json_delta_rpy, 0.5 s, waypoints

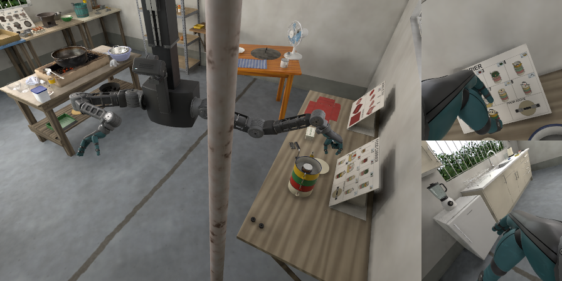R 503 -286 297, 81 17 -55, 13 -98 -12, 96, tips 15 -12 123, 21 106 124, 4 106 125, -13 107 122. L 137 987 265, 16 9 -98, 0 -100 -9, 23, tips 15 -21 125, 15 -73 125, 6 -44 74, -10 -40 66. Base. Camera 1248 593 1219, -72 -19 -66, -25 97 -1

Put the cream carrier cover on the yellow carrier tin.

{"right": {"position": {"x": 0.2, "y": 0.2, "z": -0.1}}, "left": {"position": {"x": -80.3, "y": 0.2, "z": -42.8}, "rotation": {"roll": 3.0, "pitch": -11.5, "yaw": 17.8}, "thumb": {"thumb_x": 0.1, "thumb_y": 0.2, "thumb_z": 0.0}, "index": {"index_x": -0.1, "index_y": -0.1, "index_z": 0.0}, "middle": {"middle_x": 0.0, "middle_y": 0.1, "middle_z": 0.0}, "ring": {"ring_x": 0.0, "ring_y": 0.3, "ring_z": -0.5}}}
